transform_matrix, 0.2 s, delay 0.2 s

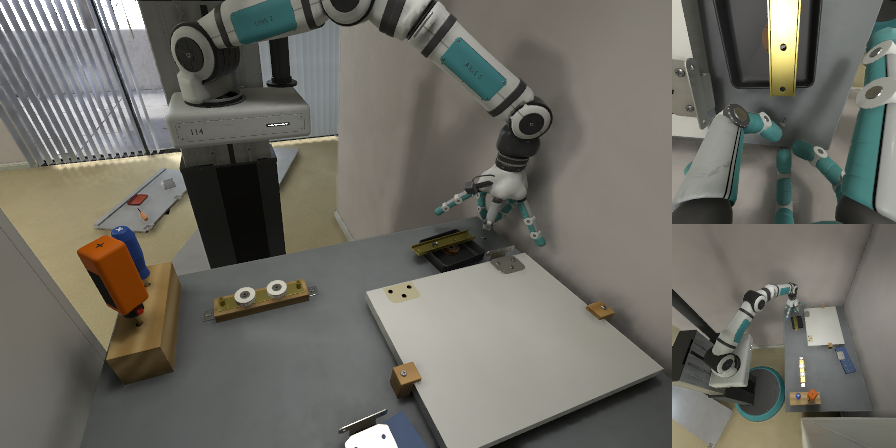R 457 575 52, 0 0 -100, -67 74 0, 20, tips 0 -18 133, 112 -37 129, 10 15 133, -11 15 133, -110 -36 132. Camera 923 31 493, -76 26 -59, 31 95 1
matrix: -0.740 -0.672 -0.003 0.457 -0.672 0.740 -0.002 0.575 0.003 0.001 -1.000 0.052; gripper: 0.020; thumb: 0.000 -0.018 0.133; index: 0.112 -0.037 0.129; middle: 0.010 0.015 0.133; ring: -0.011 0.015 0.133; little: -0.110 -0.036 0.132

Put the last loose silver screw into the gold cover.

matrix: -0.734 -0.679 0.000 0.458 -0.679 0.734 0.004 0.576 -0.003 0.003 -1.000 0.025; index: 0.113 -0.037 0.129; ring: -0.011 0.015 0.132; little: -0.114 -0.037 0.128
